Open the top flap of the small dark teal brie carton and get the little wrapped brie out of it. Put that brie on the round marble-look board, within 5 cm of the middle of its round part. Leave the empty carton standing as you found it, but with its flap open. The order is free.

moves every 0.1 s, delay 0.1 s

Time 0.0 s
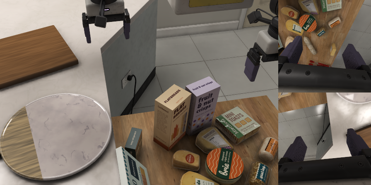C543 R476615425500600500402500481094e422559486 L578619390500600500598500518094e647585431

hold
B500496495
B500485481
B500471463
B501458447
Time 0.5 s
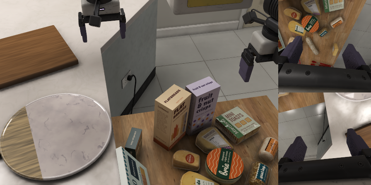C543 R470615428501600500401501485094e419559489 L571619389500600500599500515094e643585429

B503450437
B505447434
B507451438
B508459448
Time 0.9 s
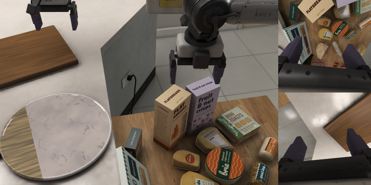C543 R433615441500600500400500503094e397559510 L525619385500600500600500497094e607585413

B507471462
B504486481
hold
hold
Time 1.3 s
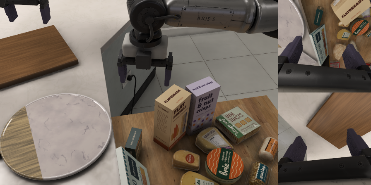C543 R416614450500600500401500512094e384559524 L501619385500600500599500488094e581584403

hold
hold
hold
hold
